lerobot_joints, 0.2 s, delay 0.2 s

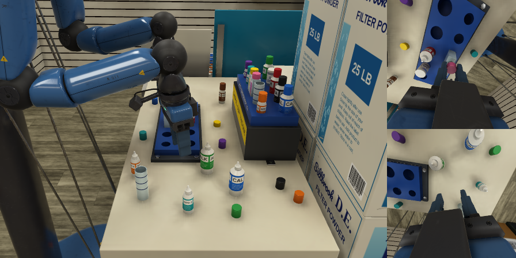R joints 5 -16 122 2 -100 -12, 353 -231 121, 11 2 -99, 13 -99 -1, 44. L joints -34 -4 111 0 -107 -53, 353 34 122, 0 0 -100, -100 -6 0, 24. Torso joints 845. Base. Camera 235 -916 566, 18 85 -50, 98 -20 1
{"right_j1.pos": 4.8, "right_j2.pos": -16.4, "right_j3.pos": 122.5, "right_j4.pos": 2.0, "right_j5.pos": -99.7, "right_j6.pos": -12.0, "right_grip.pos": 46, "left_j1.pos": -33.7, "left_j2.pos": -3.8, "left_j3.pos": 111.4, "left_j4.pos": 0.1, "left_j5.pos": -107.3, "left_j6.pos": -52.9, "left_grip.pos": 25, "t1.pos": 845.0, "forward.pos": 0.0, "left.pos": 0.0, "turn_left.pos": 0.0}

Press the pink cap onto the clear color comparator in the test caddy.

{"right_j1.pos": 25.6, "right_j2.pos": -12.8, "right_j3.pos": 118.9, "right_j4.pos": 7.8, "right_j5.pos": -102.2, "right_j6.pos": -63.8, "right_grip.pos": 46, "left_j1.pos": -33.7, "left_j2.pos": -3.8, "left_j3.pos": 111.3, "left_j4.pos": 0.0, "left_j5.pos": -107.3, "left_j6.pos": -52.9, "left_grip.pos": 1, "t1.pos": 845.0, "forward.pos": 0.1, "left.pos": 0.0, "turn_left.pos": 0.0}
